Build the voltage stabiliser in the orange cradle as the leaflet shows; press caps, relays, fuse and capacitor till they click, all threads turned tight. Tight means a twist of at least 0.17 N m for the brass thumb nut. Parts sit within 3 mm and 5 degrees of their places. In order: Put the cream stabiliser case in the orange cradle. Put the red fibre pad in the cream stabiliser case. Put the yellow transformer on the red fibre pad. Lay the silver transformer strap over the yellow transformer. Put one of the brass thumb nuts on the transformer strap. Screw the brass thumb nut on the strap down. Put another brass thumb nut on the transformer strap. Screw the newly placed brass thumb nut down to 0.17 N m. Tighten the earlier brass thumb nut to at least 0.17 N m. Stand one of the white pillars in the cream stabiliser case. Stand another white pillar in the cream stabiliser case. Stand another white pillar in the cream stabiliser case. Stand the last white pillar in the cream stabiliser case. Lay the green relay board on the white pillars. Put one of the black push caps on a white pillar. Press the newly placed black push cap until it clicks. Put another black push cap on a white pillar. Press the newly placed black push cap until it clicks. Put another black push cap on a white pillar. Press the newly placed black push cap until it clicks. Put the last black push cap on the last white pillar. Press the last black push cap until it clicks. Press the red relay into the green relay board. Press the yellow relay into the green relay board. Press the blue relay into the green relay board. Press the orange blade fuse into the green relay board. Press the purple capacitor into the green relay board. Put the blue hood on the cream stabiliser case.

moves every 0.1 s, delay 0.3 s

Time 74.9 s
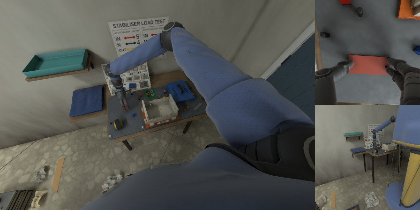C553 R425693400500600500529500404096t500449678i515567678m485568678e517551386 E483553

Ri500497501m500497501
hold
hold
R500490499
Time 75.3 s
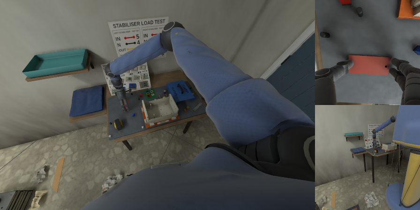C553 R425693400500600500529500404102t500448678i515573678m485573678e517551386 E483553

R500481499t500501500
R500477499
R499480499i500501500m500501500
R499487498
hold
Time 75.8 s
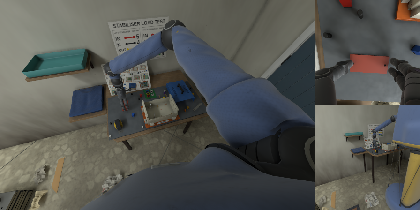C553 R425689400500600500529500404101t500448678i515571678m485571678e518549387 E483553

hold
hold
Rt500513499
Rt500511501
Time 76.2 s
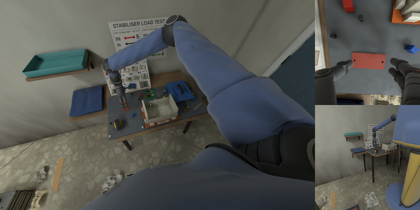C553 R425684400500600500529500404101t500449678i515572678m485572678e519546387 E483553

Rt500515498
Rt500514498
Rt500514498
Rt500511499
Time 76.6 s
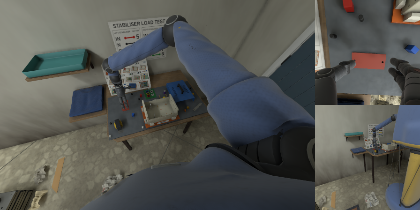C553 R425684400500600500529500404092t500458678i515572678m485572678e519546387 E483553

Rt500511499
Rt500511498
Rt500511498
Rt500511498
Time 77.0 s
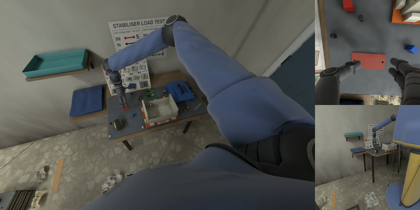C553 R425684400500600500529500404076t500473676i515572678m485572678e519546387 E483553

Rt500510498
Rt500510497
R500499499500501500500t500510497
R501499499500510500500
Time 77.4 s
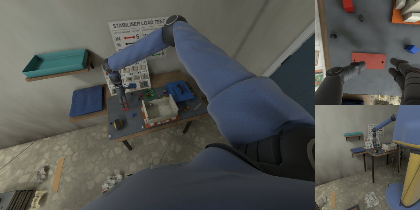C553 R425684400500600500529500404063t500487674i515572678m485572678e519546387 E483553

R502499500499521500500
R504499500499532500500
R505499500498540500500
R506499499498544500500e513518503
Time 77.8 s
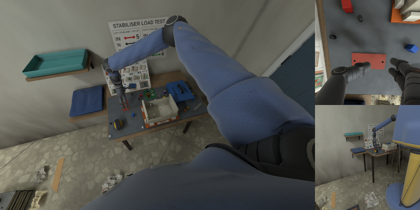C553 R426684400500600500524500403051t500499670i515572678m485572678e520547387 E483553

R506499499498545500500e515518502
R506498499498546501500e518520503
R507499499498544501500e521521502
R506499500498540501500e519519501
